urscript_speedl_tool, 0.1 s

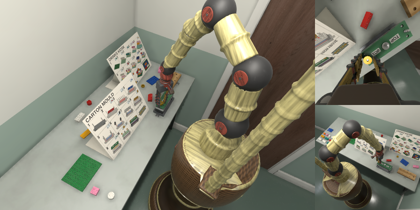R 123 880 795, 0 100 0, 88 0 48, 37. Base. Camera 993, 8 75 65, 99 -11 0

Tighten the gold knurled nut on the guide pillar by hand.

speedl(in_tool([0.009, -0.002, 0.004, 0.01, 0.00, -2.05]), a=5)
rq_move(183)
set_base([0.000, 0.000, 0.00])
